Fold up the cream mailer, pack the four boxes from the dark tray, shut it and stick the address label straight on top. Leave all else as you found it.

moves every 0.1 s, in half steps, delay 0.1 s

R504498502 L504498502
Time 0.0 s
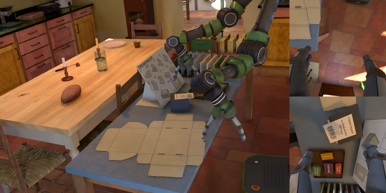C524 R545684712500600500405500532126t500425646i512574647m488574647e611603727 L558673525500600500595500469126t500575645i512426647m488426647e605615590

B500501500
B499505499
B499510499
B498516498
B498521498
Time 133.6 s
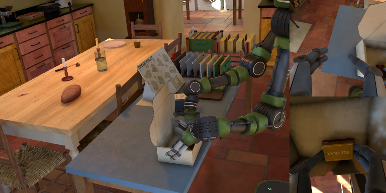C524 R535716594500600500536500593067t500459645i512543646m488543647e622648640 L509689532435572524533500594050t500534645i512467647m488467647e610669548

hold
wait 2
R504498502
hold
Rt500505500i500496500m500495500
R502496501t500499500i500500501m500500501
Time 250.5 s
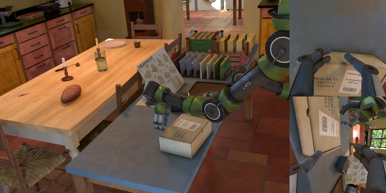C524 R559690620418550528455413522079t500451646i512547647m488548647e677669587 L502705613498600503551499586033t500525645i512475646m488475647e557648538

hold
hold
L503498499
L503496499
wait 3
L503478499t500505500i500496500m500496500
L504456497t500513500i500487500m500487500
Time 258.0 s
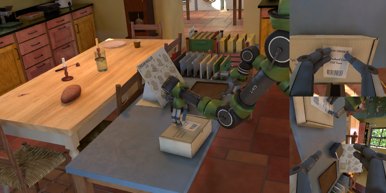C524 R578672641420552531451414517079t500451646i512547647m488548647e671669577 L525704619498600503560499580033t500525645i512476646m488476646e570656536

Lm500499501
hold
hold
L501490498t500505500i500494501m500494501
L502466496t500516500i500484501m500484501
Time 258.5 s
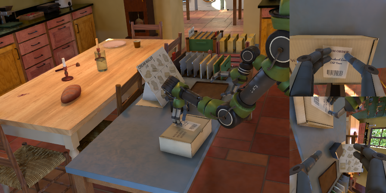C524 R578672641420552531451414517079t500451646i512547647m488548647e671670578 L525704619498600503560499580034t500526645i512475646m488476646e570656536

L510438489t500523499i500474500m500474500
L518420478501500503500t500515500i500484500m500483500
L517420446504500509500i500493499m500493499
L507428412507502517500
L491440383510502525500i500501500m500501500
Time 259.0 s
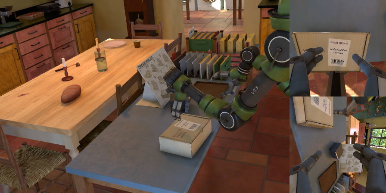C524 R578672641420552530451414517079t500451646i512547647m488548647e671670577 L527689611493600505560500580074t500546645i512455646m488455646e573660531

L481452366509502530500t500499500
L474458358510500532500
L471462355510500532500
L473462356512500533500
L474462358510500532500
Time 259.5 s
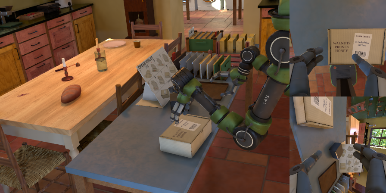C524 R577672641420552530451414517079t500451646i512547647m488548647e671670577 L521679582470594514559507580073t500545645i512455647m488455647e584669511

L477466374509500530500
L480472395508500524500
L487482435505500516500
L494492468
hold
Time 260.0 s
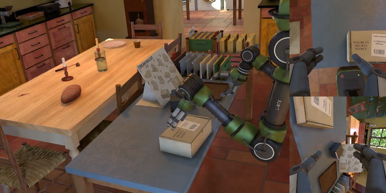C524 R577672640420552531451414517079t500451646i512547647m488548647e671670578 L517674562456587520558511581073t500545645i512455647m488455647e593672501

hold
hold
hold
hold
hold
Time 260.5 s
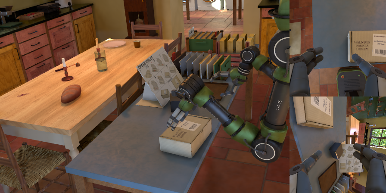C524 R577672641420552531451414517079t500451646i512547647m488548647e671670578 L517674562455587519558512581073t500545645i512455647m488455647e593672501

hold
hold
hold
hold
hold
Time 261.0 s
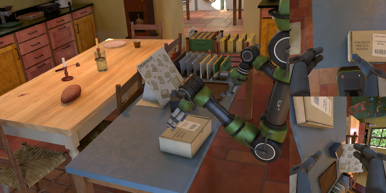C524 R577672641420552531451414517079t500451646i512547647m488548647e671670578 L517674562455587519558512581073t500545645i512455647m488455647e593672501

done
